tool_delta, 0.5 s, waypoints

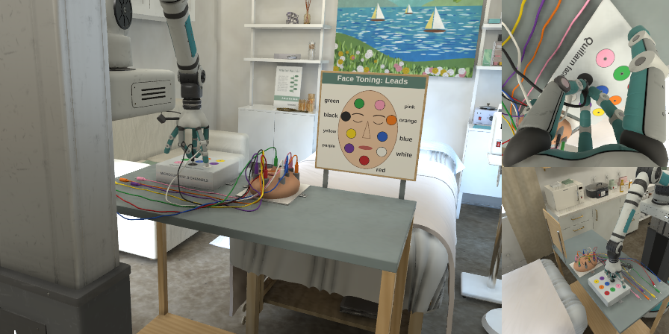R -184 333 1426, 0 100 0, 64 0 77, 8, tips 0 -11 146, 92 -30 144, 7 10 146, -7 10 146, -92 -30 143. Base. Camera 430, 1 25 97, 100 -3 0

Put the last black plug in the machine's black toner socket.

R500499510500500500508t500528478i499500500m484478480r516478480l501501501 B500500500
